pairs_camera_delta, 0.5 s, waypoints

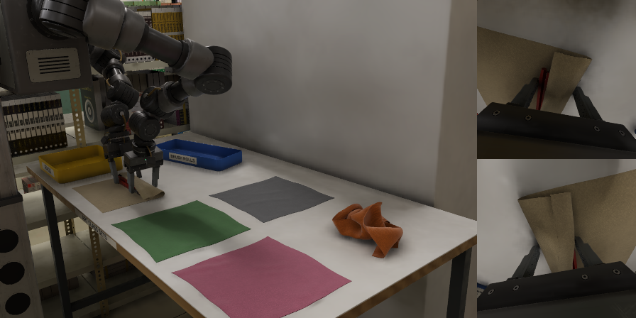R -299 84 1476, -11 88 47, -80 20 -57, 69. L -369 61 1564, 18 98 10, 80 -20 56, 70. Base. Camera 514, -4 -96 -29

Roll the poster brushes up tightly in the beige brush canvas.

R: position x=+3 y=-1 z=+2 rotation rx=+0.3 ry=+0.0 rz=-0.2 grip=-9 | L: position x=+3 y=-1 z=+2 grip=-9
